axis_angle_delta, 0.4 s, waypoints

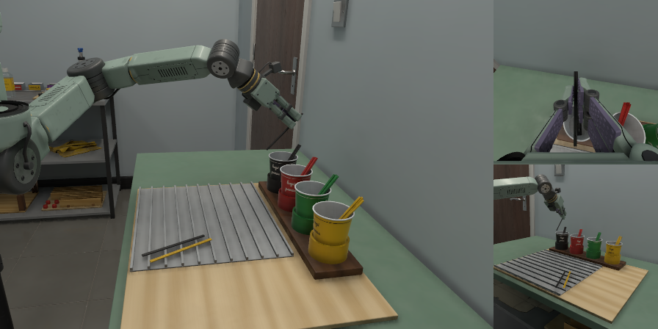R 863 213 225, 77 13 -62, 19 -98 3, 6. Base. Camera 539 -736 455, 20 92 -35, 98 -20 4

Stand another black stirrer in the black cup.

position: 0.3 -0.5 -3.4; rotation: 0.17 -0.94 -0.31 18.8; gripper: 0.8
base: 0.0 0.0 0.0
